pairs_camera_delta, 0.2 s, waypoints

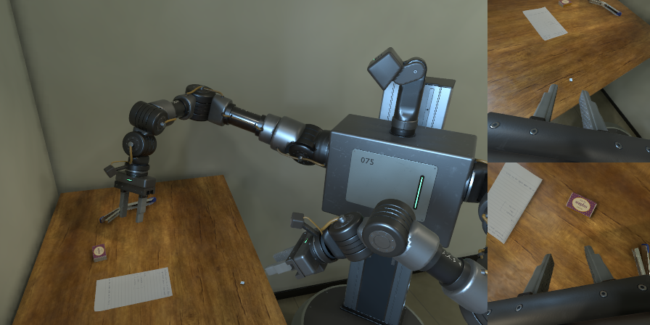R -323 152 1081, -15 98 12, -89 -19 41, 50. L 72 230 856, -68 42 60, 46 -39 79, 36. Camera 698, 0 -90 -44

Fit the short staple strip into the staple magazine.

R: position x=-84 y=-16 z=+61 rotation rx=-2.6 ry=+2.3 rz=+3.2 | L: position x=-44 y=+13 z=+54 rotation rx=-6.0 ry=-1.4 rz=-17.0
